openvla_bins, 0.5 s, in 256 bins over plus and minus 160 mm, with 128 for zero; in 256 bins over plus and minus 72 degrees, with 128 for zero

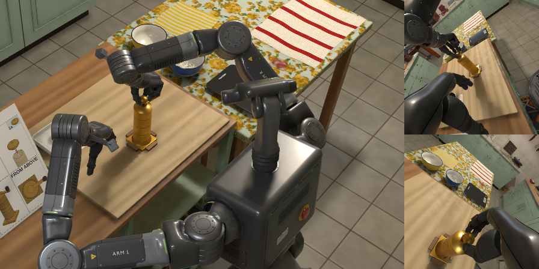R -174 -107 1981, -10 68 72, 64 -51 57, 19, tips 15 30 124, 24 64 126, 6 63 125, -10 42 56, -22 42 51. L -267 58 1766, -8 69 72, -39 64 -66, 94, tips 15 7 125, 24 -101 125, 6 -102 126, -10 -40 66, -21 -39 59. Base. Camera 1571, 9 -69 -72

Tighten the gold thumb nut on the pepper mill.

129 128 127 136 72 68 67 127 118 130 129 136 130 128 134 130 128 127 128 128 128 128 128 128 128 128 128 128 249 128 128 128 128 128 128 128 128 128 128 128 128 128 128 128 128 128 128
